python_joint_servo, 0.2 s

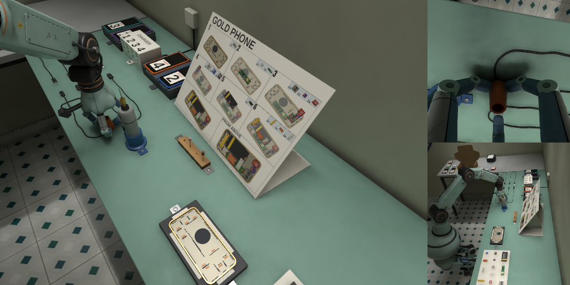R joints -10 40 79 -3 51 -21, 557 102 7, 0 -1 -100, 84 54 -1, 24, tips 0 -21 131, 17 9 131, -17 9 132. Torso joints 192. Base. Camera 123 -350 561, 64 19 -75, 29 -96 1
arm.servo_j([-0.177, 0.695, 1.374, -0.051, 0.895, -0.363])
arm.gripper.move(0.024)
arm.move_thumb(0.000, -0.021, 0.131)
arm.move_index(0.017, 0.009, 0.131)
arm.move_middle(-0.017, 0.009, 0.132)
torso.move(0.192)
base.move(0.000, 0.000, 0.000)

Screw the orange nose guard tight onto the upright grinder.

arm.servo_j([-0.178, 0.663, 1.367, -0.050, 0.933, -0.373])
arm.gripper.move(0.009)
arm.move_thumb(0.000, -0.017, 0.129)
arm.move_index(0.009, 0.006, 0.127)
arm.move_middle(-0.008, 0.005, 0.127)
